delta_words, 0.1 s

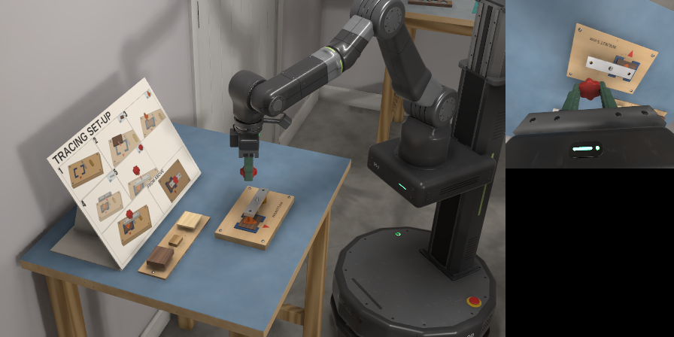R -7 921 1389, 0 100 1, 1 1 -100, 35. Base. Camera 1030, 0 55 84, 100 0 0

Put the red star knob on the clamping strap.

R right 13 down 2 near 29 ccw 16 close 10 B500500500
